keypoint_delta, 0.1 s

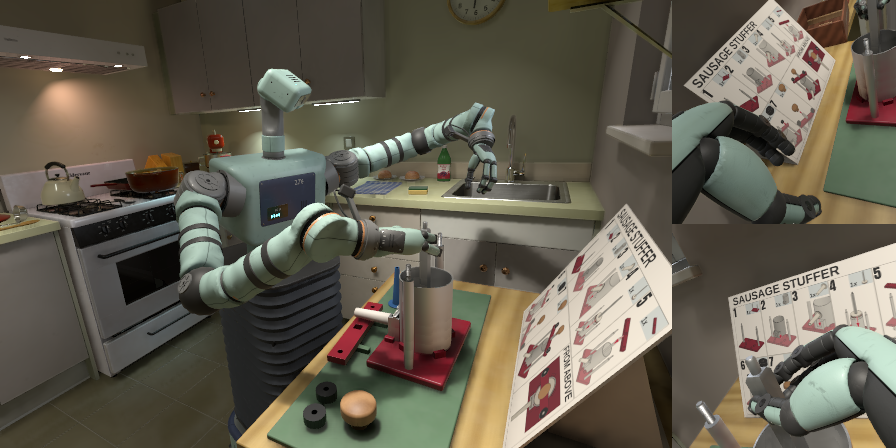R 143 222 611, 54 40 74, 82 -3 -58, 11, tips 21 28 104, 19 52 106, 1 52 105. L 341 186 909, -33 94 -9, -27 0 96, 39, tips 13 -13 104, 18 -65 106, 4 -65 105. Base. Camera 448, -2 28 96, 100 6 0

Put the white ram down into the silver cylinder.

R501502500495500503502500498t500500500i500502500m500502500 L500500500498501505501501496t500500500i500499500m500499500 B500500500
